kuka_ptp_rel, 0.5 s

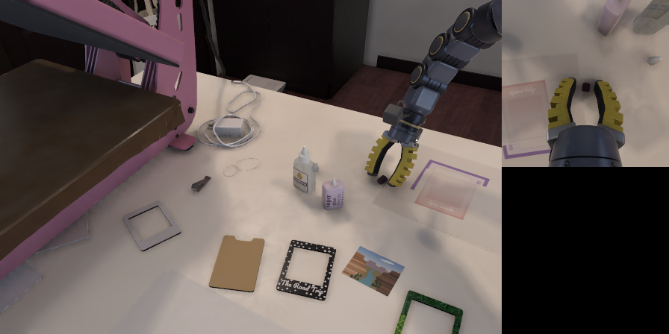R joints 23 28 -9 11 34 24 50, 483 30 24, -19 53 -83, 95 32 -1, 30. Camera 15 448 536, 73 -26 -63, -38 -92 -7

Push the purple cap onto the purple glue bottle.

PTP_REL {A1 -5.10, A2 -4.37, A3 -5.92, A4 4.75, A5 -11.00, A6 -7.49, A7 15.36}
GRIP(28.0)
